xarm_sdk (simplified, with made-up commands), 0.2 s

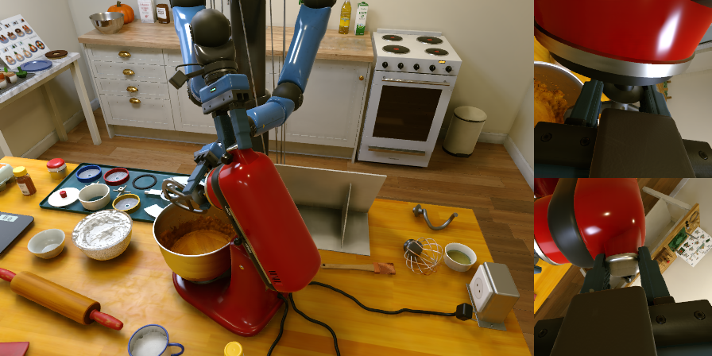R 771 -144 466, 61 12 -79, 60 58 55, 36. L 725 -230 314, 80 -53 -28, -12 -60 79, 44. Base. Camera 1371 -194 837, -79 14 -60, 17 98 1
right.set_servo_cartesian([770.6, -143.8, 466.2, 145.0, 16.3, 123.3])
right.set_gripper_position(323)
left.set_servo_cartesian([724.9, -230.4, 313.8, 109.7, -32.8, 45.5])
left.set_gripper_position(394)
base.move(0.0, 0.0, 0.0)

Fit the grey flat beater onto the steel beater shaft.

right.set_servo_cartesian([772.3, -142.2, 466.3, 145.1, 16.5, 123.6])
right.set_gripper_position(0)
left.set_servo_cartesian([731.0, -223.1, 318.3, 109.5, -32.8, 45.9])
left.set_gripper_position(303)
